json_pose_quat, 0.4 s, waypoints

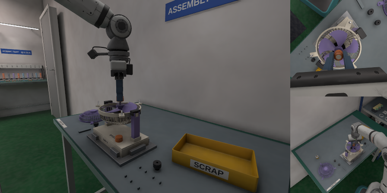R 467 -254 177, -1 0 -100, 77 64 0, 24. Base. Camera 98 -593 275, 83 53 -19, 54 -84 1
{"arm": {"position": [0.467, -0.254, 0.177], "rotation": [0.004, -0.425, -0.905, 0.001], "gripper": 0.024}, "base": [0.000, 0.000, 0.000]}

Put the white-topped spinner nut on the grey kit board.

{"arm": {"position": [0.491, -0.225, 0.249], "rotation": [0.002, -0.632, -0.775, 0.004], "gripper": 0.016}}
